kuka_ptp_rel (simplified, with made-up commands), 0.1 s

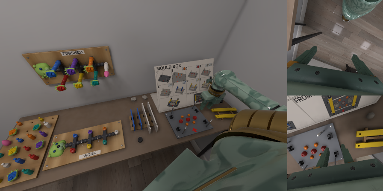R joints -34 54 45 104 103 -116 -128, 246 -589 83, 0 1 -100, -41 -91 0, 36. L joints 14 117 -46 135 98 -51 130, 252 436 130, 2 -2 -100, -99 13 -2, 110. Torso joints 340. Base. Head -36 44. Camera 131 -48 580, 58 -42 -70, -59 -81 0

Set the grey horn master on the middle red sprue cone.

R: PTP_REL {A1 1.71, A2 1.29, A3 0.17, A4 -5.56, A5 -0.16, A6 0.51, A7 -3.19}
R: GRIP(38.0)
L: PTP_REL {A1 -0.01, A2 -0.01, A3 0.05, A4 -0.01, A5 0.03, A6 -0.04, A7 0.01}
